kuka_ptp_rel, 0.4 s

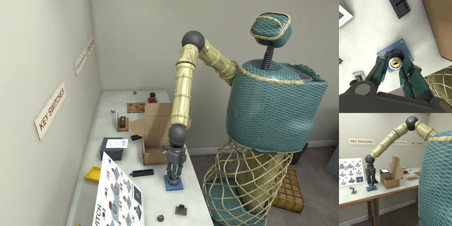R joints 128 -18 47 92 -39 -46 121, 602 306 71, 0 0 -100, -74 -67 0, 32. Torso joints 638. Base. Camera 807 1048 850, -19 -85 -50, -98 18 5

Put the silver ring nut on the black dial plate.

PTP_REL {A1 -1.00, A2 1.03, A3 1.05, A4 -0.04, A5 -1.67, A6 -0.90, A7 10.01}
GRIP(46.7)
SET_torso({t1 1.2})
